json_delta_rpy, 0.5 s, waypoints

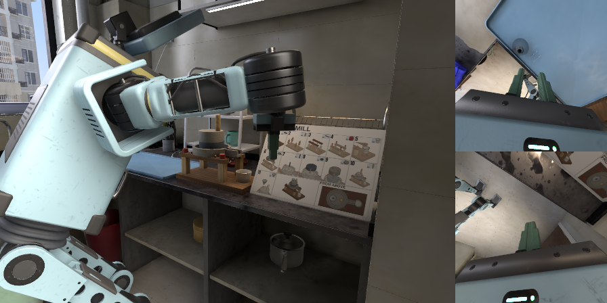R 433 -354 201, 1 -1 -100, 85 -52 1, 0. L 270 657 157, 3 -9 -100, 78 -62 8, 28. Base. Camera -155 -873 363, 62 76 -19, 78 -63 1

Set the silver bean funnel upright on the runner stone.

{"right": {"position": {"x": 0.1, "y": 0.1, "z": -0.3}}, "left": {"position": {"x": -14.7, "y": 28.1, "z": -71.2}, "rotation": {"roll": 5.3, "pitch": 1.4, "yaw": -6.2}}, "base": {"forward": 0.0, "left": 0.1, "turn_left": 0.0}}
